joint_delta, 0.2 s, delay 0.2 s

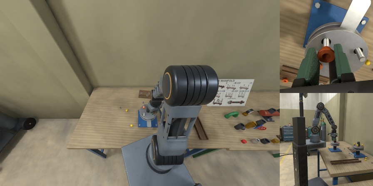R joints 19 7 142 1 31 151, 321 -90 995, 0 1 -100, -15 99 1, 27. Torso joints 583. Base. Head -21 48. Camera 14 138 1610, 63 -24 -74, -36 -93 0

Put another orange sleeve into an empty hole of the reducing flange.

R502521502501476497473 B500500500
